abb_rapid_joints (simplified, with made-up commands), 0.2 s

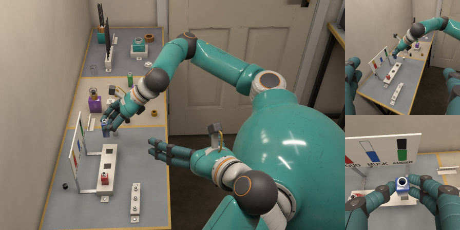R joints 118 54 -63 117 -119 87 -17, 569 -23 155, 68 18 -71, 26 -96 1, 16, tips 0 -17 145, 12 16 147, -12 16 147. L joints 81 81 49 138 -57 95 -55, 271 204 373, 64 -69 -33, -76 -62 -17, 126, tips 0 75 145, 12 -74 147, -12 -74 147. Torso joints 358. Base. Camera 164 754 937, 18 -73 -66, -97 -24 0
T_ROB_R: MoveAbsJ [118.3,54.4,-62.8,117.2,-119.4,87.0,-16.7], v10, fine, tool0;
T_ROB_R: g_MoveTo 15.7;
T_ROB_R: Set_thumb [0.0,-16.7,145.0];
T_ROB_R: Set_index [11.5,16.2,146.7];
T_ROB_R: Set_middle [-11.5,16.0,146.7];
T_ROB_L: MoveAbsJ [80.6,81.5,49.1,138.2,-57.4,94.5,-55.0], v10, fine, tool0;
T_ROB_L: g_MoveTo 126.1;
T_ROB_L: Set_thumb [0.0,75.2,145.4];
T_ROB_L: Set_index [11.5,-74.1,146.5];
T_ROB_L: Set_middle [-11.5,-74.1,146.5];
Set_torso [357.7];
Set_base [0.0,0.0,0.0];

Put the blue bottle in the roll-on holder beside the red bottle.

T_ROB_R: MoveAbsJ [118.4,46.2,-65.7,115.9,-124.0,88.9,-11.3], v300, fine, tool0;
T_ROB_R: g_MoveTo 1.2;
T_ROB_R: Set_thumb [0.0,-2.7,139.3];
T_ROB_R: Set_index [11.5,5.1,142.7];
T_ROB_R: Set_middle [-11.5,5.0,142.7];
T_ROB_L: MoveAbsJ [80.7,81.6,48.9,138.1,-57.4,94.3,-55.0], v10, fine, tool0;
